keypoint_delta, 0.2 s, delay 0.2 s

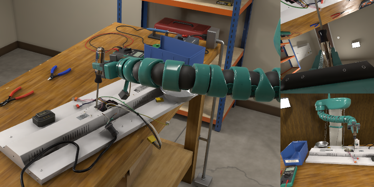R -117 578 1217, -67 24 70, -73 -5 -69, 25. Camera 808, 2 49 87, 100 -3 0

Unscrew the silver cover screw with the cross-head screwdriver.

R502507505473501474511504507
